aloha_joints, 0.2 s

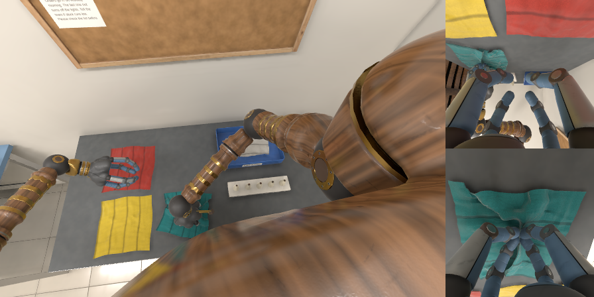R joints 21 44 -131 103 33 -73 1, 268 58 841, 0 0 -100, -30 95 0, 5, tips 0 -13 176, 11 1 175, 2 11 175, -11 -3 175. L joints 64 56 -112 78 112 -70 -151, 540 214 979, -29 -71 -64, 82 16 -54, 40, tips 0 30 179, 30 0 179, 0 -29 179, -30 0 179. Torso joints 637. Base. Head -28 64. Camera 91 -26 1860, 38 -20 -90, -46 -89 0
[1.114, 0.985, -1.947, 1.361, 1.957, -1.224, -2.631, 0.20, 0.000, 0.030, 0.179, 0.030, 0.000, 0.179, 0.000, -0.029, 0.179, -0.030, 0.000, 0.179, 0.373, 0.770, -2.281, 1.793, 0.582, -1.281, 0.014, 0.03, 0.000, -0.013, 0.176, 0.011, 0.001, 0.175, 0.002, 0.011, 0.175, -0.011, -0.003, 0.175, 0.637, 0.000, 0.000, 0.000, -0.480, 1.119]

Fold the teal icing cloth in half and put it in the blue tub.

[1.114, 0.985, -1.947, 1.361, 1.957, -1.224, -2.631, 0.20, 0.000, 0.030, 0.179, 0.031, 0.000, 0.179, 0.000, -0.029, 0.179, -0.030, 0.000, 0.179, 0.377, 0.775, -2.281, 1.807, 0.584, -1.289, 0.017, 0.00, 0.000, 0.001, 0.167, -0.010, 0.000, 0.161, 0.000, -0.010, 0.161, 0.010, 0.000, 0.161, 0.637, 0.000, 0.000, 0.000, -0.480, 1.119]
